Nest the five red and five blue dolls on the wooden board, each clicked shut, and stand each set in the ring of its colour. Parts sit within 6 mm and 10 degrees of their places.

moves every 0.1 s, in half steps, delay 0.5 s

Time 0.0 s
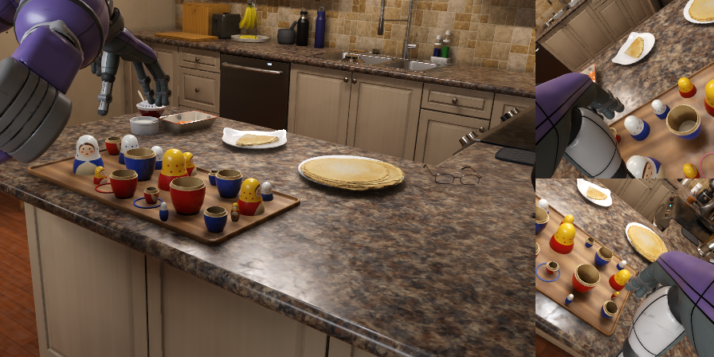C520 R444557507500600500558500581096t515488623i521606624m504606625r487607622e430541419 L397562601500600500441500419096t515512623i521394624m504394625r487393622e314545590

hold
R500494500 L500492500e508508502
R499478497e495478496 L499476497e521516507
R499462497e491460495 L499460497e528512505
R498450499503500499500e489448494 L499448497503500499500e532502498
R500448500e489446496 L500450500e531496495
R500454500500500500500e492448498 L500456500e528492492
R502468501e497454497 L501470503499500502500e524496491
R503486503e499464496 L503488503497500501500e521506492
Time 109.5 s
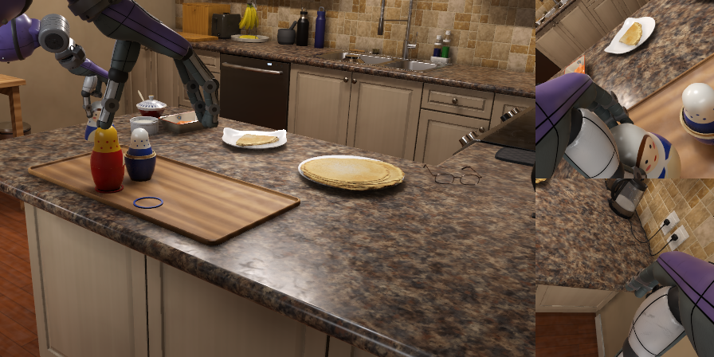C520 R469542423500600500594500535096t515488623i521606624m504606625r487607622e406522358 L403586620500600500439500421045t515485625i524426625m506424625r490459557e314545580

L547500485
L535514488502502501500
L521526492502502501500
L512532495
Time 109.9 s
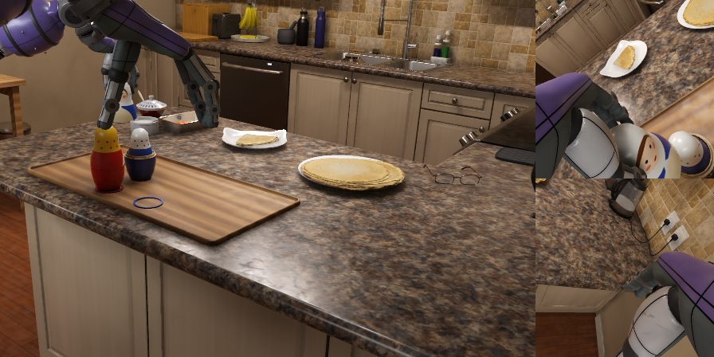C520 R469542423500600500594500535096t515488623i521606624m504606625r487607622e406522358 L417572615501600500436500423045t515485625i524426625m506424625r490458556e331556589

L504522499
hold
hold
hold
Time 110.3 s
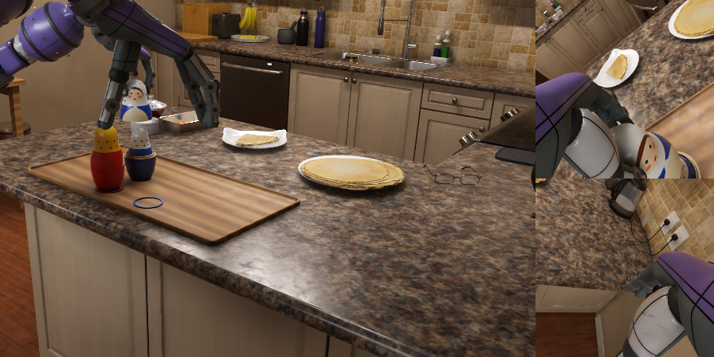C520 R470542423500600500594500535096t515488623i521606624m504606625r487607622e406522358 L427573612500600500434500425045t515485625i524426625m506424625r490458556e345562592

L502516501
L504532499
L503546499
L500552500
L500556500
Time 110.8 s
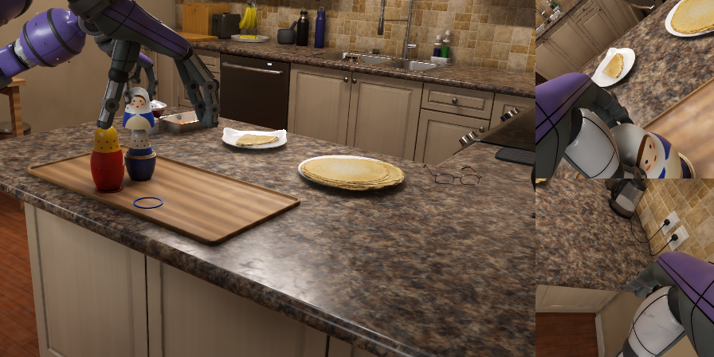C520 R469542423500600500594500535096t515488623i521606624m504606625r487607622e406522358 L428576612500600500434500425045t515485625i524426625m506424625r490458556e344563592

L500554500
L500540500
L500524500
L500510500
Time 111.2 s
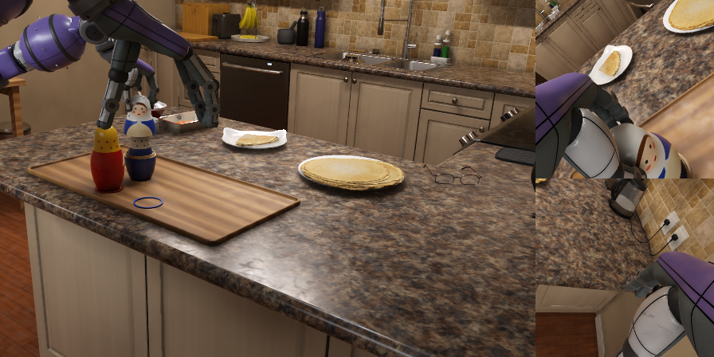C520 R469542423500600500594500535096t515488623i521606624m504606625r487607622e406522358 L428583612500600500434500425045t515485625i524426625m506424625r490458556e342563591

hold
hold
L500504500
L500508500
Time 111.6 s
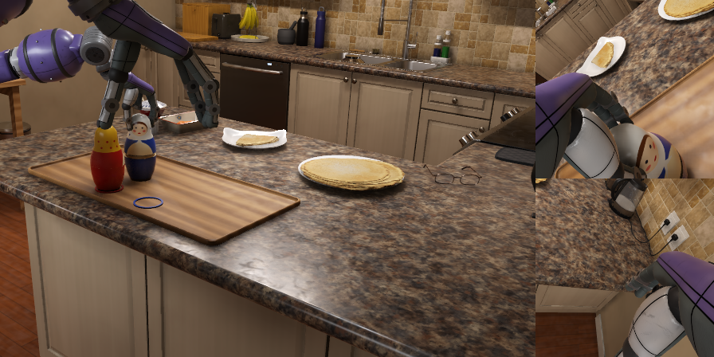C520 R469542423500600500594500535096t515488623i521606624m504606625r487607622e406522358 L428594612500600500434500425045t515485625i524426625m506424625r490458556e338562591

L500510500
L500512500
hold
hold
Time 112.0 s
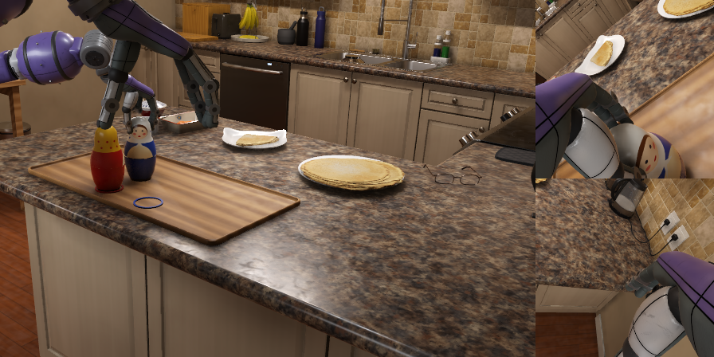C520 R469542423500600500594500535096t515488623i521606624m504606625r487607622e406522358 L428595612500600500434500425045t515485625i524426625m506424625r490458556e338562591

hold
L502502501
L502494501
L500474500
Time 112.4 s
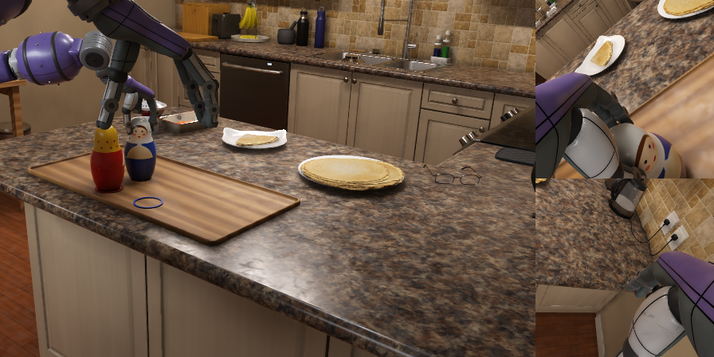C520 R469542422500600500594500535096t515488623i521606624m504606625r487607622e406522358 L428596612500600501434501425045t514485624i524426625m506424625r490458556e337562591

L501450498
L501432490500502500500
L505426478500504500500
L512428462500506500500
L518434445500510500500
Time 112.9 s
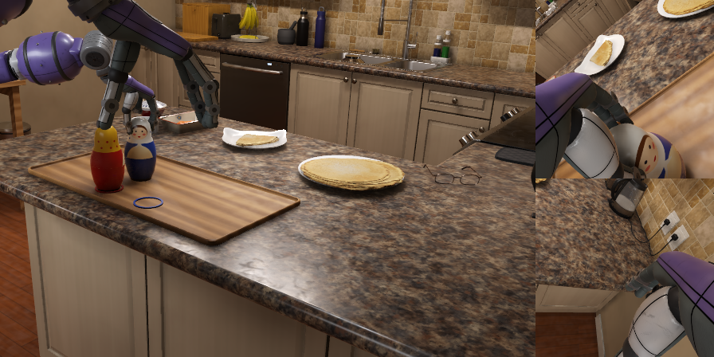C520 R469542423500600500594500535096t515488623i521606624m504606625r487607622e406522358 L428595612500600500434500425045t515485625i524426625m506424625r490458556e338562591

L519452433500512500500
L522470425500514500500
L523498421499514502500
L522522423499514502500
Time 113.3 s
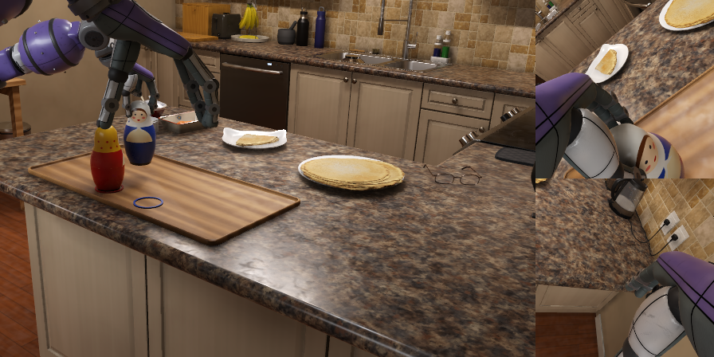C520 R469542423500600500594500535096t515488623i521606624m504606625r487607622e406522358 L429582610500600500433500426045t515485625i524426626m506424625r490458556e342563592

L522542423500514500500
L522552425498514499500e513518498
L519558433498512499500
L517562440500510500500
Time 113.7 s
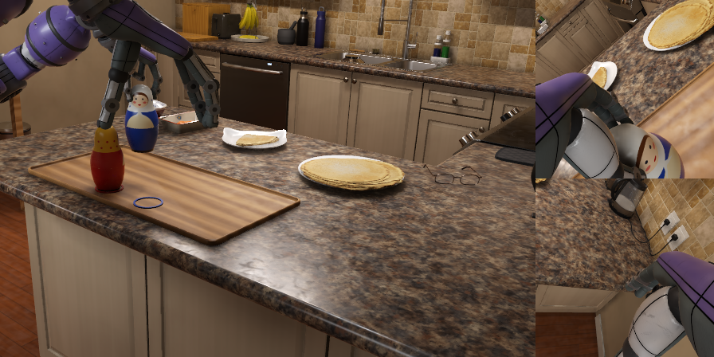C520 R469542423500600500594500535096t515488623i521606624m504606625r487607622e406522358 L433572596501600500427501432045t515485625i524426626m506424625r490458556e353565592

L510552461500506500500
L505544477498504499500
L501524490
L501506498m499509499r500499500
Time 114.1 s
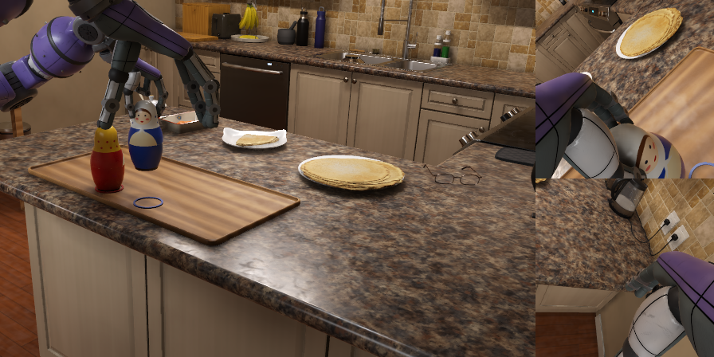C520 R469542423500600500594500535096t515488623i521606624m504606625r487607622e406522358 L438579579500600500420500440045t515485625i524426626m506424625r490458556e358569592

hold
hold
hold
hold
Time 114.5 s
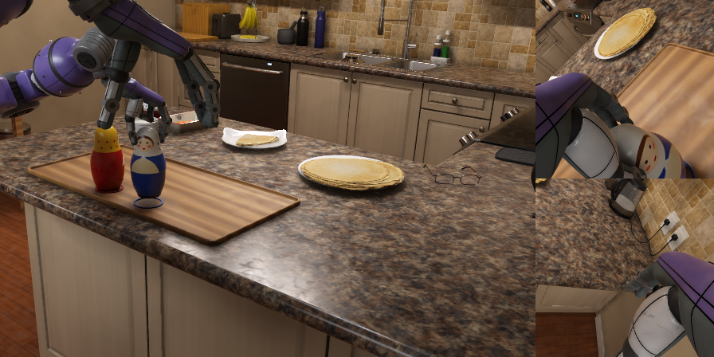C520 R469542423500600500594500535096t515488623i521606624m504606625r487607622e406522358 L440591570500600500417500444045t515485625i524426626m506424625r490458556e360574591

hold
hold
hold
L497506501
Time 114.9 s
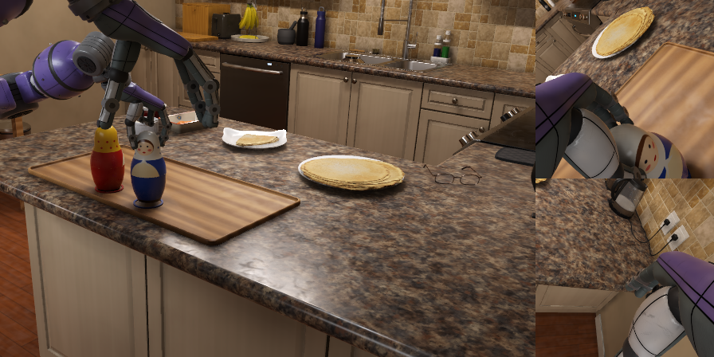C520 R469542423500600500594500535096t515488623i521606624m504606625r487607622e406522358 L440592569500600500417500444045t515485625i524426626m505424626r490457556e359574591

L497514503
L497514503
L499512502
L500508500
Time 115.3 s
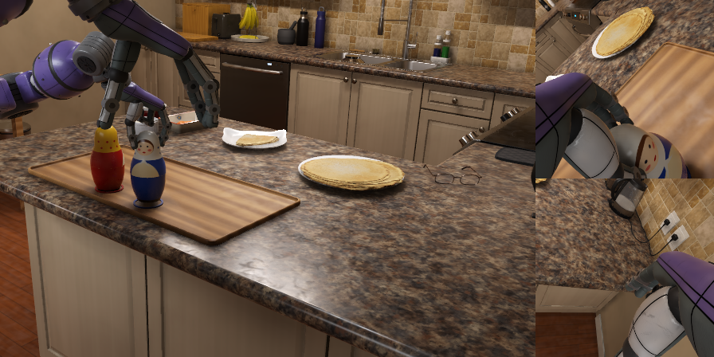C520 R469542423500600500594500535096t515488623i521606624m504606625r487607622e406522358 L440592569500600500417500444045t515485625i524426626m505424626r490457556e359574591

hold
hold
hold
Lt500491499i500504499m500505499
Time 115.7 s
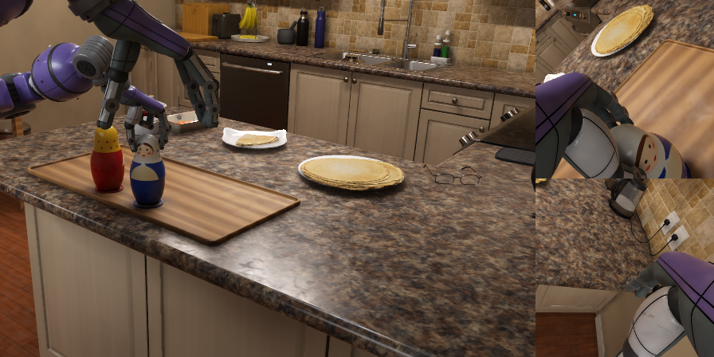C520 R469542423500600500594500535096t515488623i521606624m504606625r487607622e406522358 L440594570500600500417500444045t515485625i524426626m505424626r490457556e358574591

L500504500t499500500i500501500m500501500
L500502500t500501500i500499500m500499500
L500496500t500501500i500498500m500498500
L499476502t500501500i500497500m500497500
L497452501t500502500i500497500m500497500
L490430505t500507500i500491500m500491500r500502504
L481418513t500511500i500487500m500488499r500501505
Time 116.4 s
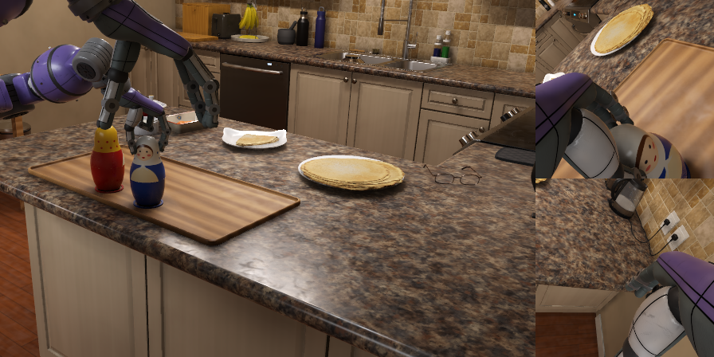C520 R469542423500600500594500535096t515488623i521606624m504606625r487607622e406522358 L440595570501600500417500444047t515487625i524425625m505424626r490457556e357575591

L466422523t500508500m501490499r500501505
L452432531t500504500r500501506
L449448534
L452460533r500501504
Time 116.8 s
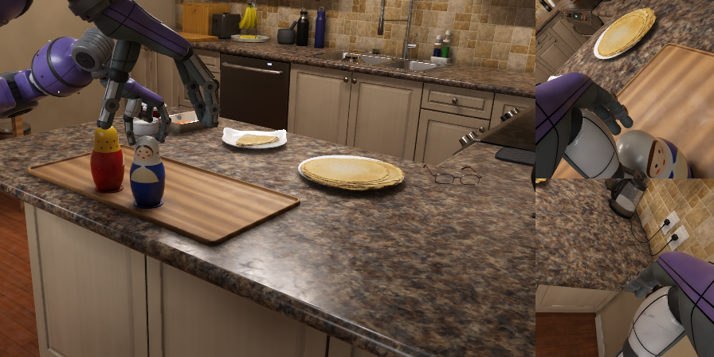C520 R469542423500600500594500535096t515488623i521606624m504606625r487607622e406522358 L439588570501600500417500445052t515488625i524422626m505421626r490457556e359573591

L463472524
L476480516
L489490507m500501500
hold
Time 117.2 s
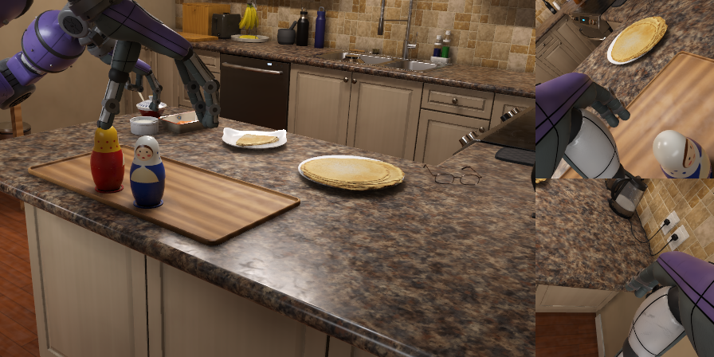C520 R469542423500600500594500535096t515488623i521606624m504606625r487607622e406522358 L431572575501600500417501445072t515497625i524410626m506409625r490459563e357567592

hold
hold
hold
hold
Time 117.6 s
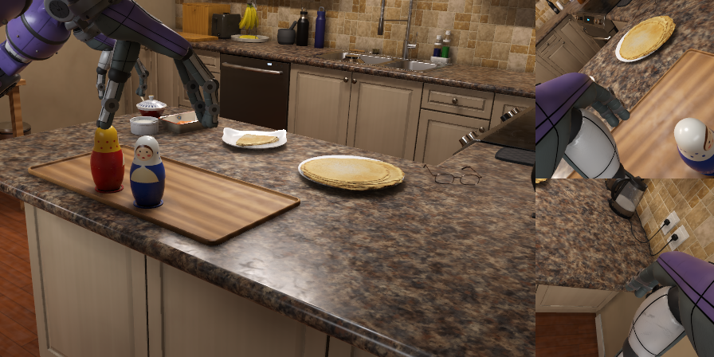C520 R469542423500600500594500535096t515488623i521606624m504606625r487607622e406522358 L424567580501600500417501445073t515497625i524410626m506409625r490460566e348563592

hold
hold
hold
hold
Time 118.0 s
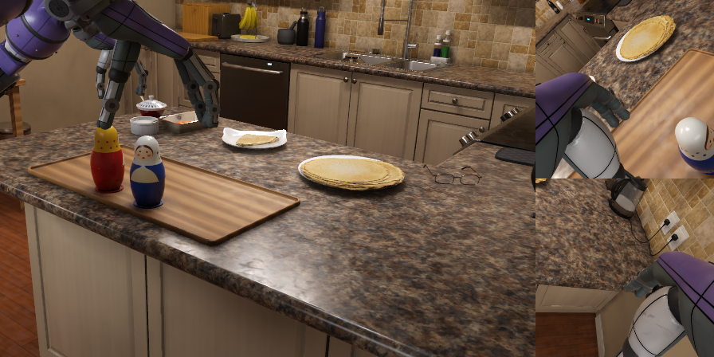C520 R469542423500600500594500535096t515488623i521606624m504606625r487607622e406522358 L424567580500600500417500444072t515497625i524410626m506410625r490460566e348563592

hold
hold
hold
hold
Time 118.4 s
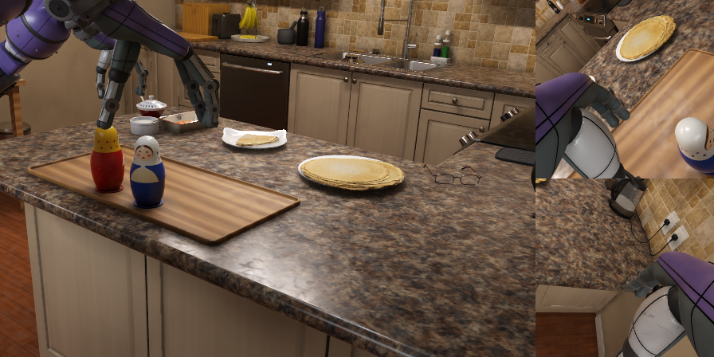C520 R469542423500600500594500535096t515488623i521606624m504606625r487607622e406522358 L424567580500600500417500444072t515497625i524410626m506410625r490460566e348563592

done
